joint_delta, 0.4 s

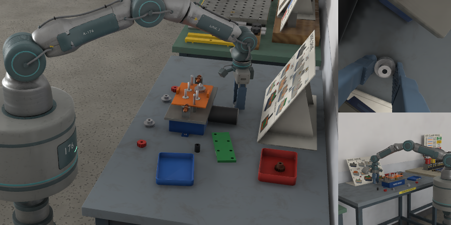R joints -32 66 51 5 61 13, 654 411 25, -2 7 -100, -30 95 7, 36. Torso joints 208. Base. Camera 867 -1450 941, -22 86 -46, 97 25 2

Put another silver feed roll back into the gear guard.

R500483499499519502491 B500500500
